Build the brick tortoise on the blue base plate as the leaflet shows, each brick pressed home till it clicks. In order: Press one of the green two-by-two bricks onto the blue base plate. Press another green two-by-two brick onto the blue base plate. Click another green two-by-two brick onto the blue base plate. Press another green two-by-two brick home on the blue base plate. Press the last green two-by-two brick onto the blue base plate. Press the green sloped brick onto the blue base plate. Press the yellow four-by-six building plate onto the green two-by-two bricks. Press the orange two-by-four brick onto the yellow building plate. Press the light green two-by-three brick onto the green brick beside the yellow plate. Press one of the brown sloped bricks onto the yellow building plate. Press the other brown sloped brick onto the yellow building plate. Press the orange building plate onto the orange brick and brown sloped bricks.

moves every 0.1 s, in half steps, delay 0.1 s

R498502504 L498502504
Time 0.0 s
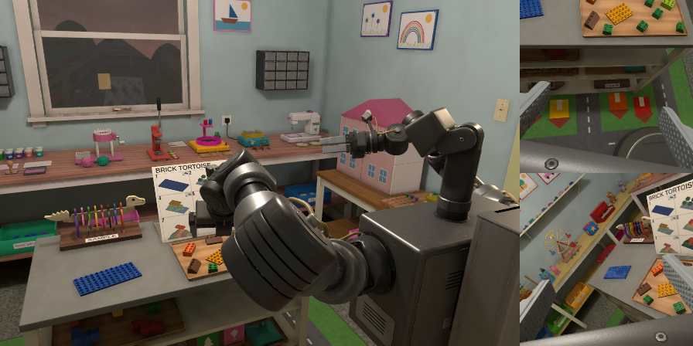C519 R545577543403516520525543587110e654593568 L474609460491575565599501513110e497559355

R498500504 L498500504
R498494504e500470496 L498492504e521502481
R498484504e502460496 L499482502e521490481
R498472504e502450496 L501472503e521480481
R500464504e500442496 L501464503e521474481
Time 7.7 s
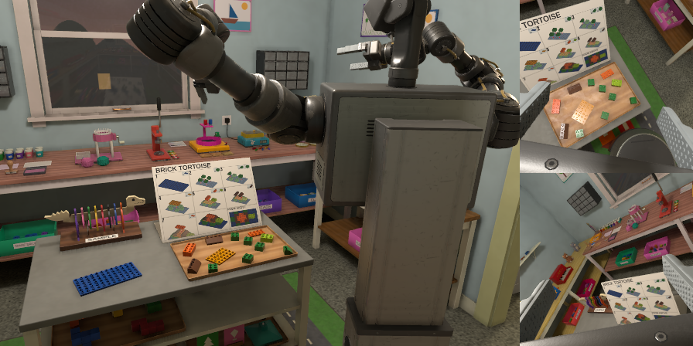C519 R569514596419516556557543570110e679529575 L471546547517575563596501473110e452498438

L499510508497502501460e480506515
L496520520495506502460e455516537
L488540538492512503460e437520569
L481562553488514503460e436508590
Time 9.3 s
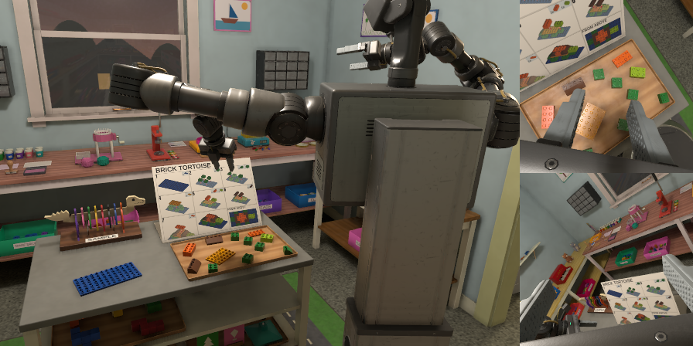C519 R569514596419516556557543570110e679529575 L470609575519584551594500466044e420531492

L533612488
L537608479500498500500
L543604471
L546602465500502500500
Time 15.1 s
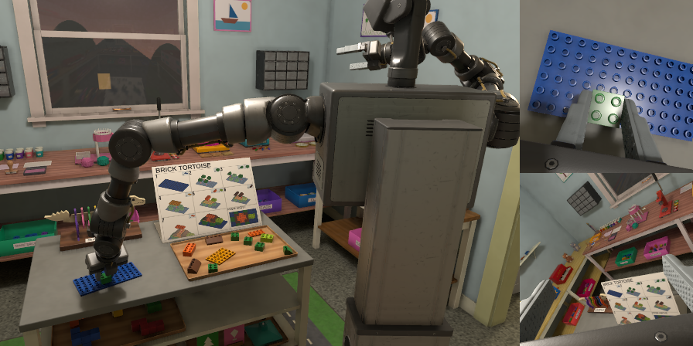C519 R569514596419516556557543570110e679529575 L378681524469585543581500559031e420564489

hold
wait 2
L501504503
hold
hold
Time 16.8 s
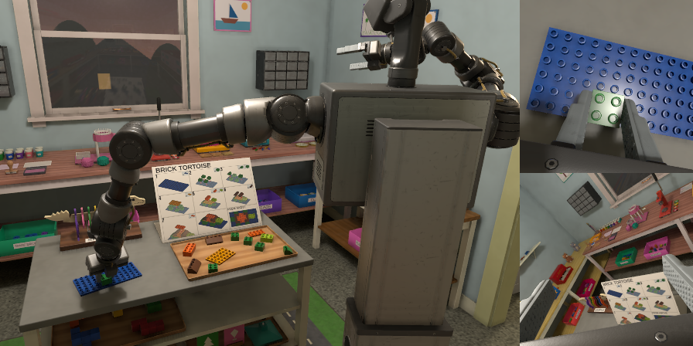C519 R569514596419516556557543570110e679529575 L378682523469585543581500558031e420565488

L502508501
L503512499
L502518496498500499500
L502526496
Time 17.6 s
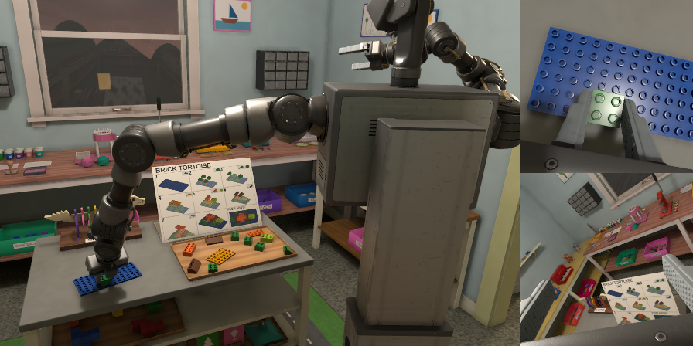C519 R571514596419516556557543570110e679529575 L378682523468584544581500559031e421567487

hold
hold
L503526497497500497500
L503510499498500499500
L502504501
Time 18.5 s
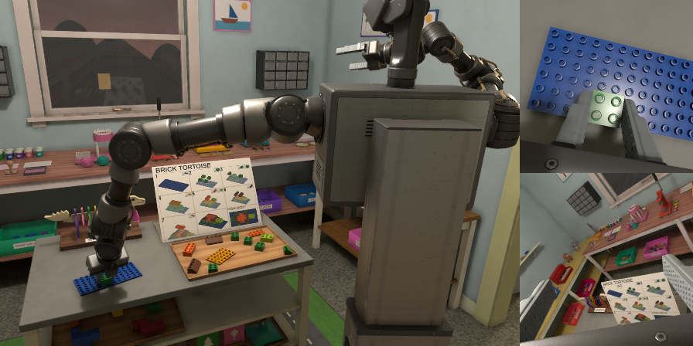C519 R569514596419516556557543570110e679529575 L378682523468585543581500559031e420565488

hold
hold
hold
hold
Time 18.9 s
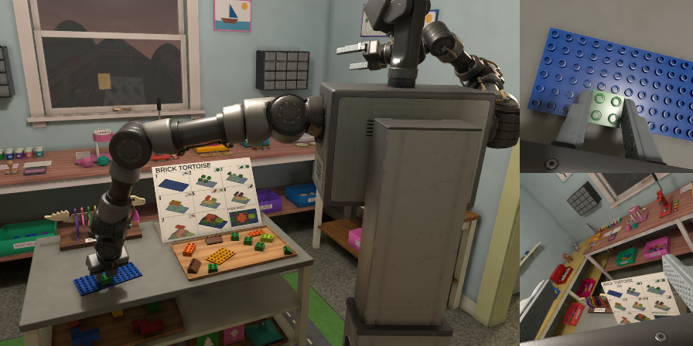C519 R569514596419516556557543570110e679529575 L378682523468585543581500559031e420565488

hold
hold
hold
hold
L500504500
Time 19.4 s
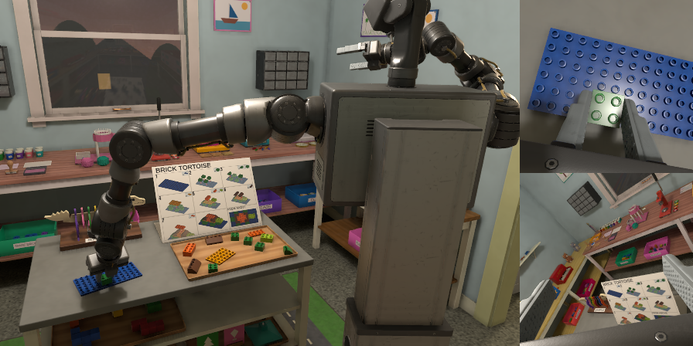C519 R569514596419516556557543570110e679529575 L378682523468585543581500559031e420565488

L502506501
L502508501
L500510500
L500512500
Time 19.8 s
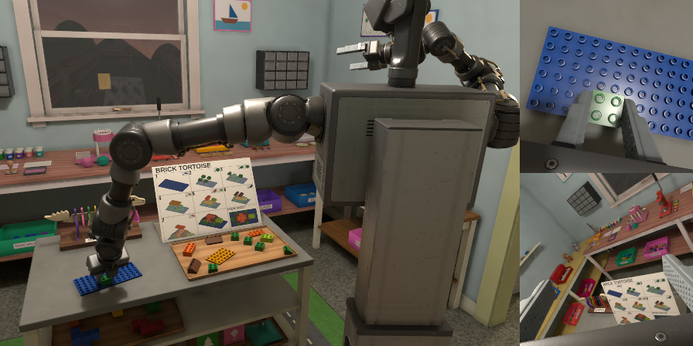C519 R569514596419516556557543570110e679529575 L378683524468584543581501559031e420565488

L501516498499500497500
L502522496
L502526496497500497500
L502530495
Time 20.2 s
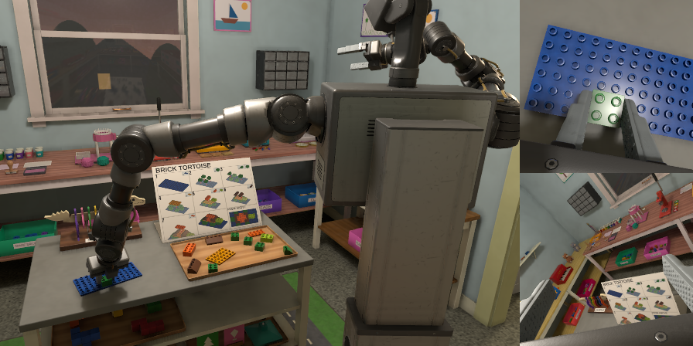C519 R570514596419516556557543570110e679529575 L378684524468584543581500559031e421567487

L502534495496500494500
hold
hold
L502520496497500497500
L500506500500500500511
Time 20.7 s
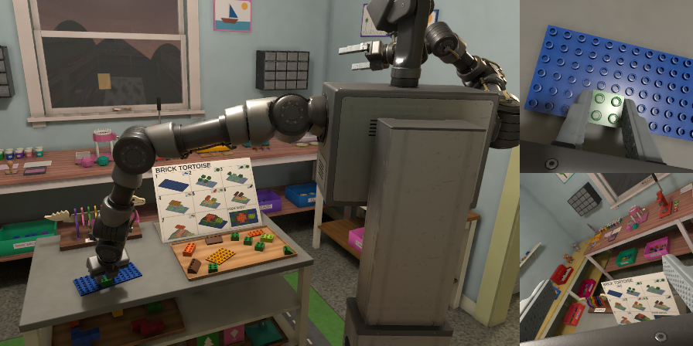C519 R571514596419516556557543570110e679529575 L378684523468584544581501559031e421568487

L500504500
hold
hold
L502496501
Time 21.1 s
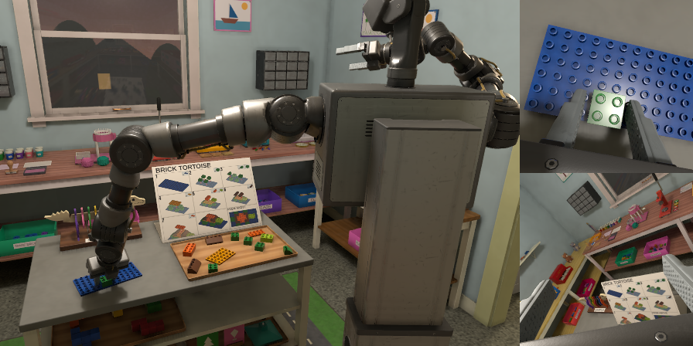C519 R569514596419516556557543570110e679529575 L378684523468584544581500559042e421567487

L500488500
L502478501
L518464504500504500500
L539452511500508500503
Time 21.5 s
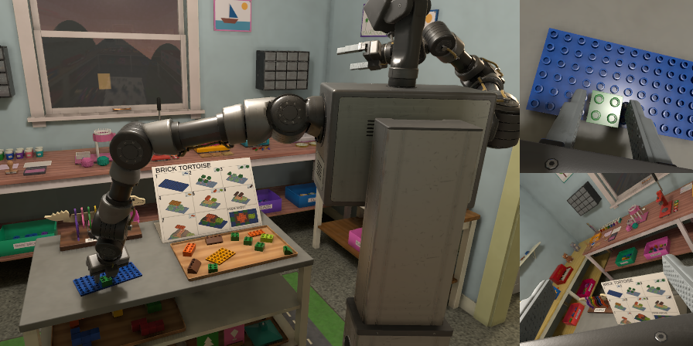C519 R569514596419516556557543570110e679529575 L378681523468584544581501558042e420562489

L573458517500512500500
L597472523500516500500
L611486527500520500500
L612492529500520500500
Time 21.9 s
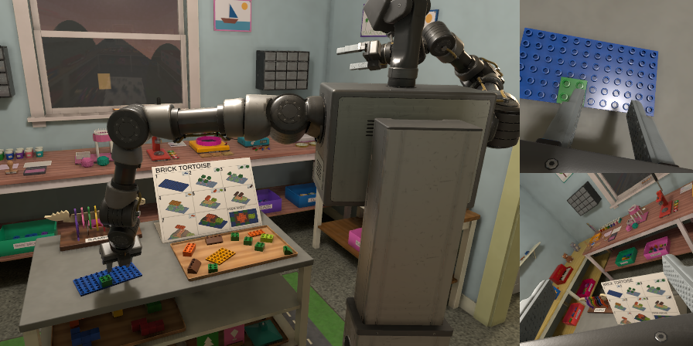C519 R570514596419516556557543570110e679529575 L391673526471584546585501552045e419553493

L612498529501520498500
L612500529501520498500
L612502528499520497500
L614504528498520499500
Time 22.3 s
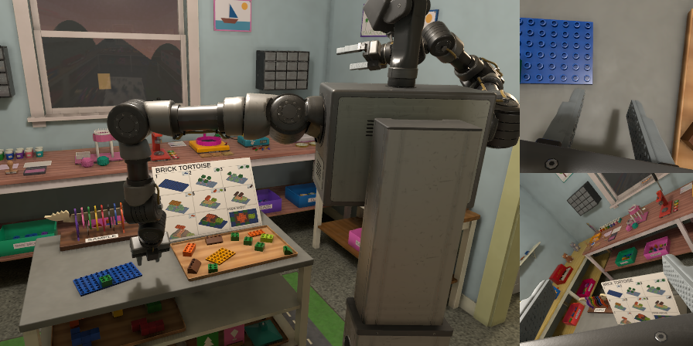C519 R569514596419516556557543570110e679529575 L416672533479584550592501538045e419552494

L614504528500522500500
L614506528501520498500
L612510528501520498500
L611514527501520498500
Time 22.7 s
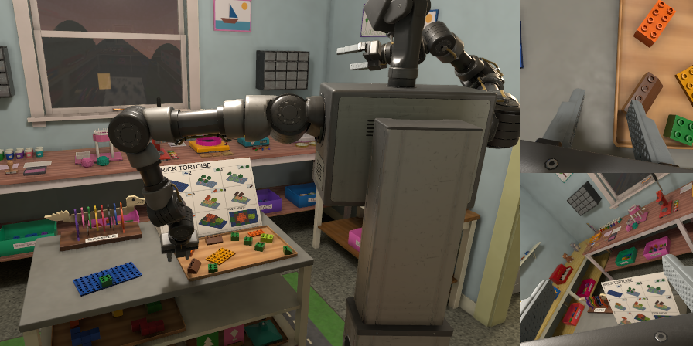C519 R569514596419516556557543570110e679529575 L436672537485584552596501527045e419557492

L601518525500518500500
L587520521500516500500
L557522514500510500500
L533524506501506498500
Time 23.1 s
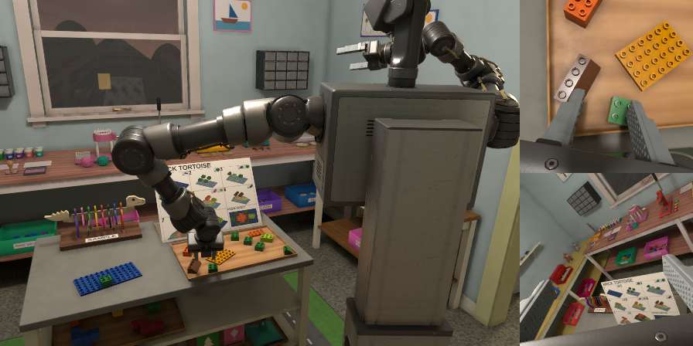C519 R569514596419516556557543570110e679529575 L457675542492584553599501514045e421570488

L512516503
L504508502
hold
hold
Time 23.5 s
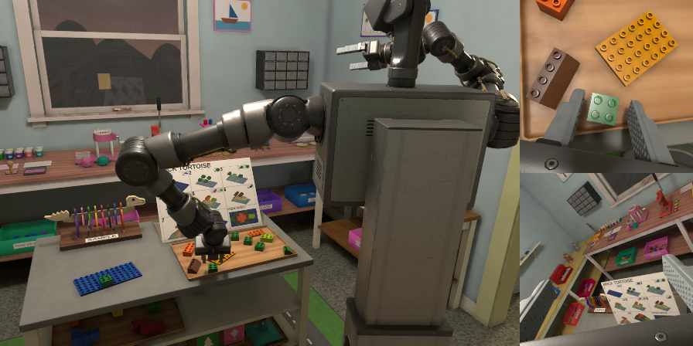C519 R569514596419516556557543570110e679529575 L461678543494584554599500512045e423575487

L500508500
L501516498
L501526498498500499500
L498530499
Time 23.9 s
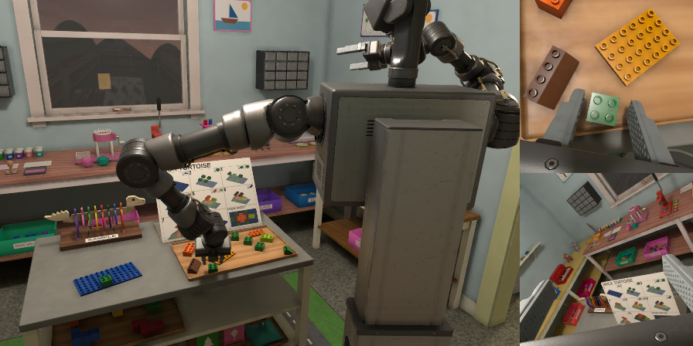C519 R569514596419516556557543570110e679529575 L461680543494584553599500512045e423576486

L498528499
L500520500
L500512500
hold
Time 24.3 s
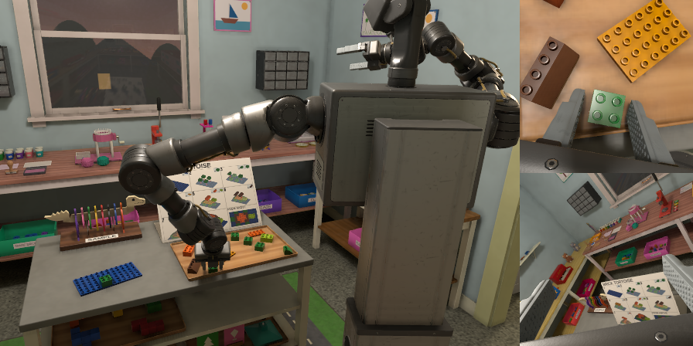C519 R569514596419516556557543570110e679529575 L461684543494585553599500512045e424580485

hold
L500502500499498502460
L500502500499498502460
L502502501500500500460
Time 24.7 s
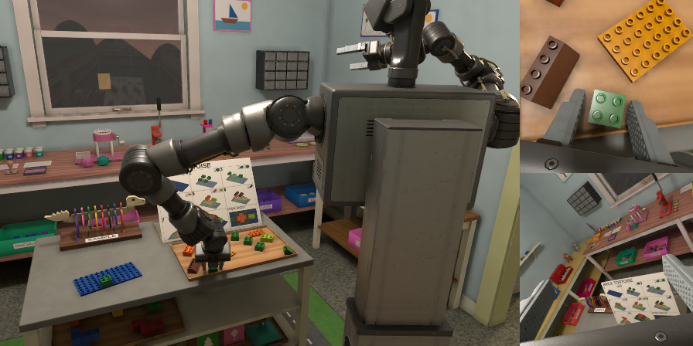C519 R569514596419516556557543570110e679529575 L461684543493585553599500512031e424580485

L500502500500500500469
L500500500500500500500
L500490500
L498478499
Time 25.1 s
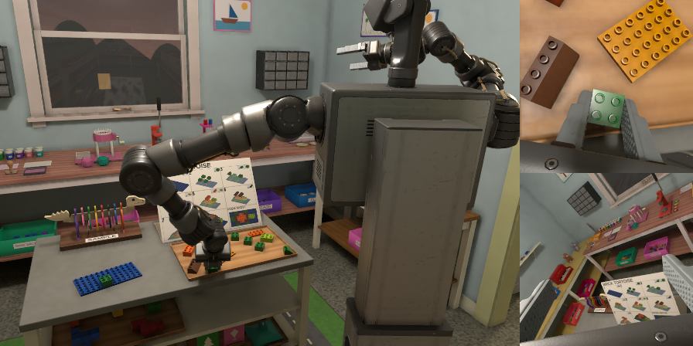C519 R569514596419516556557543570110e679529575 L461684543493585553599500512031e424580485

L480464496500496500500
L457456494500492500500
L426464489500486500500
L403478486500480500500
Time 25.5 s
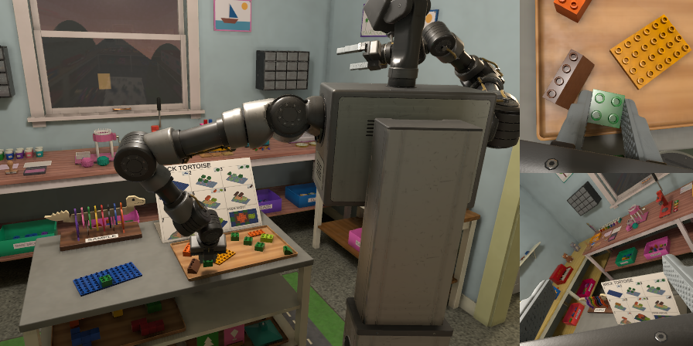C519 R569514596419516556557543570110e679529575 L453676542491585552598500518031e421568489

L390490482500476500500
L387494483500476500500
L388498481500476500500
L388500481502476501500
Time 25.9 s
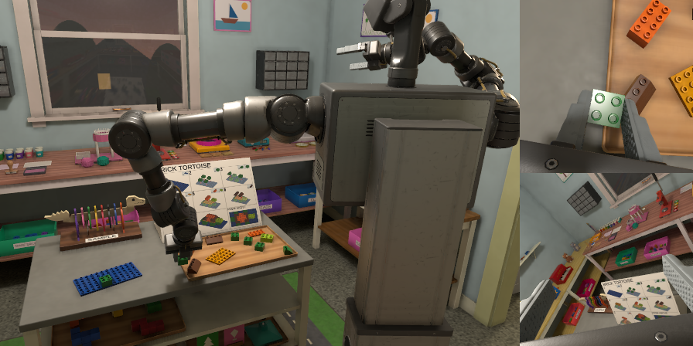C519 R569514596419516556557543570110e679529575 L430674539483585550594500534031e419557493

L390502482499476502500
L388506481499478502500
L387508483499478502500
L390514482500478500500
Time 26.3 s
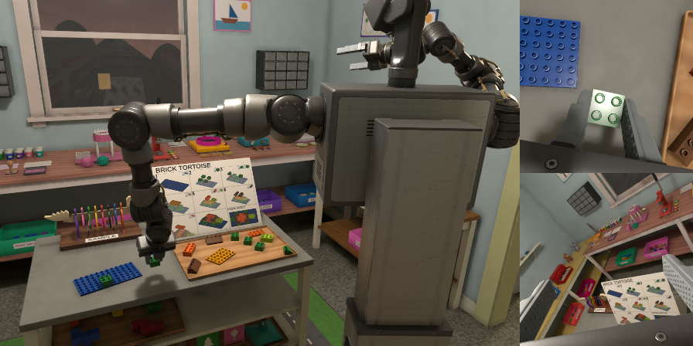C519 R569514596419516556557543570110e679529575 L411674536475585547589500546031e419554494

L404522484500478500500
L419530486500482500500
L449532491499488502500
L477528497
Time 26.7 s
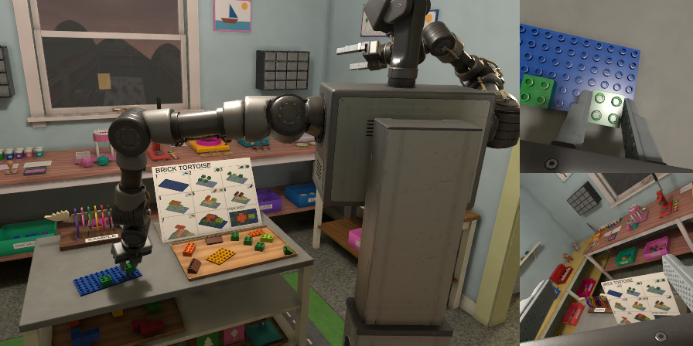C519 R569514596419516556557543570110e679529575 L392678533469585544582500558031e419557492

L496518498
hold
hold
hold
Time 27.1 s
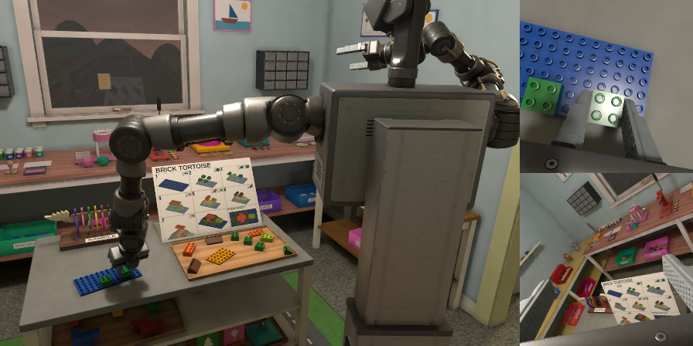C519 R569514596419516556557543570110e679529575 L391681533468585543581500559031e420562491

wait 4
L500502500
hold
L500504500
L500506500
L500508500
L499510502
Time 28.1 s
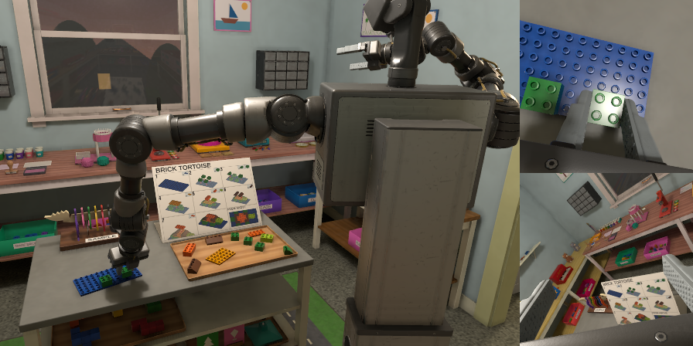C519 R569514596419516556557543570110e679529575 L391682533468585543581501559031e420562491

L501510503
L502508501
L501510498
L501512498501500498500
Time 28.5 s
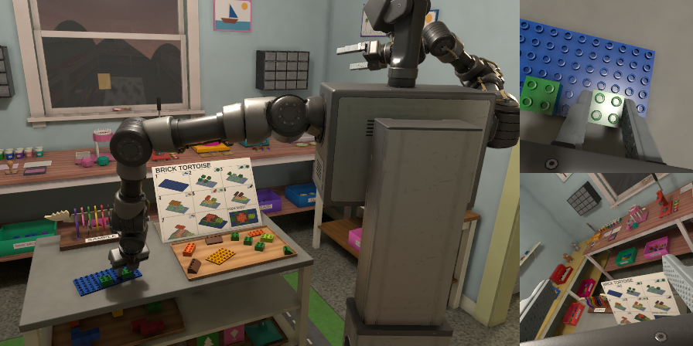C519 R569514596419516556557543570110e679529575 L391683533468585543581501559031e420564490

L501518498
L502522496497500497500
L502526495
L502530495496500494500
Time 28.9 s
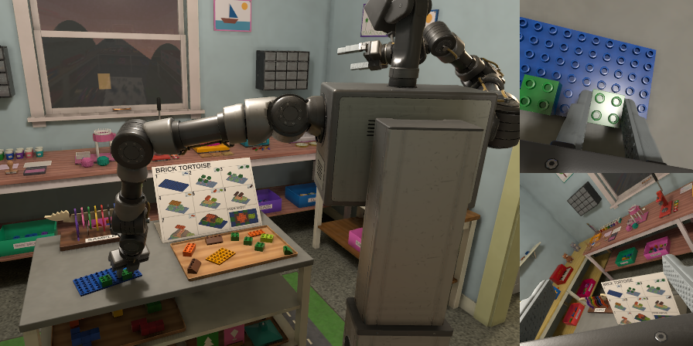C519 R570514596419516556557543570110e679529575 L391684533469585543581500559031e420565490

L501532494
hold
hold
L502518496499500497500
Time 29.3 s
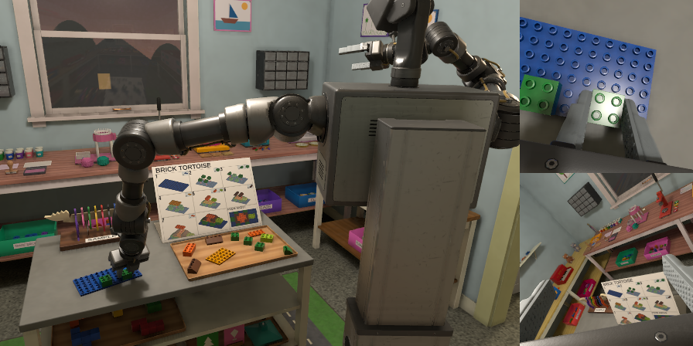C519 R571514595419516556557543570110e679529575 L391684533469585543581500559031e420566489

L500506500500500500511
L500504500
hold
L500504500
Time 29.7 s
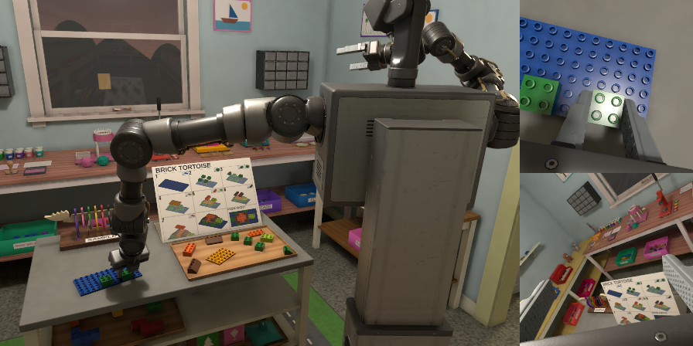C519 R569515596419516556557543570110e679529575 L391684533469584543581500559031e420564490

L499498502
L499488502
L504476502
L521462511500504500500
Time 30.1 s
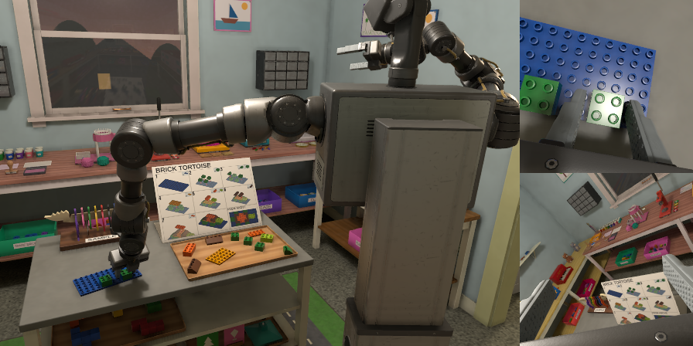C519 R569514596419516556557543570110e679529575 L391682533469585543581500559042e420562491

L543452526500510500503
L572458545502516501500
L593474556502520501500
L603488563500522500500
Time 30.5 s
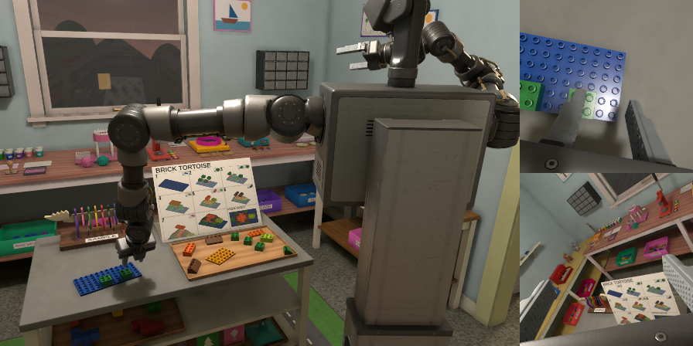C519 R569514596419516556557543570110e679529575 L399674538471584545584500554042e419554494

L603492563500524500500
L603496563500524500500
L603498563502524501500
L605500564503524499500
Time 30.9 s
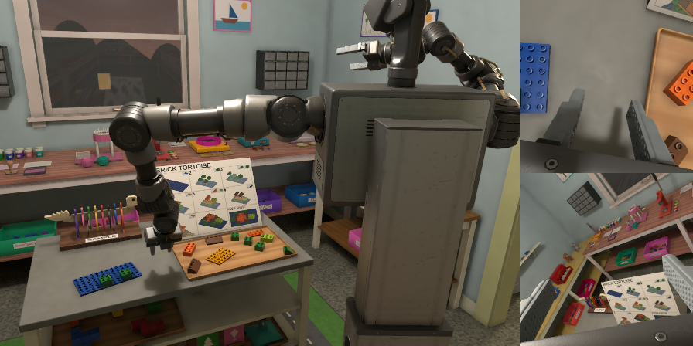C519 R569514596419516556557543570110e679529575 L419672550478584549592501540045e419556495

L605500564501524498500
L605500564500524500500
L605502564500524500500
L603504563501522498500
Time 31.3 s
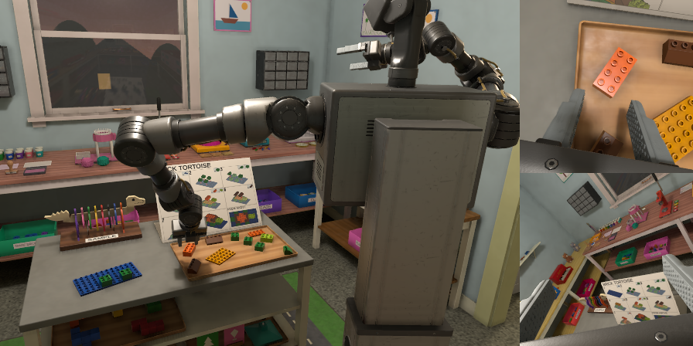C519 R569514596419516556557543570110e679529575 L441672563486584553597501524045e420566494

L603504563503522499500
L603504563502522501500
L606506562500524500500
L603508563500524500500
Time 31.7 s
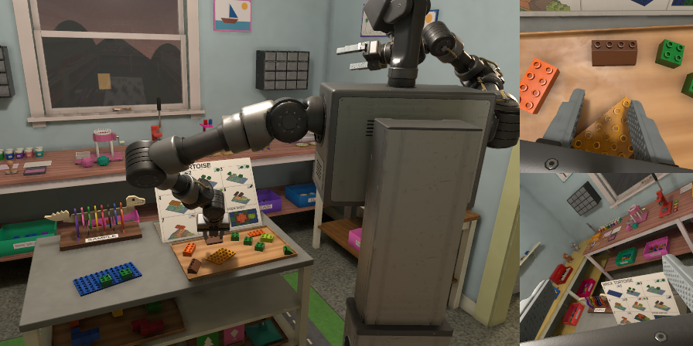C519 R569514596419516556557543570110e679529575 L464672577496583555600501507045e427586498

L602512562501522498500
L595516557501520498500
L583520550500518500500
L560522533500514500500
